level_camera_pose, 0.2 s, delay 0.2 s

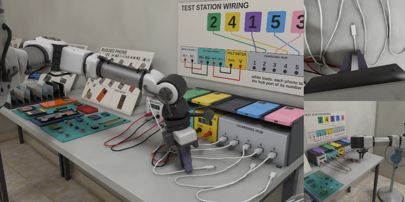R 91 387 717, 20 98 7, 32 0 -95, 18. Camera 407, 0 27 96, 100 1 0
R523597429520598507532500405018

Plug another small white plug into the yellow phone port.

R530592431520598506528500404018
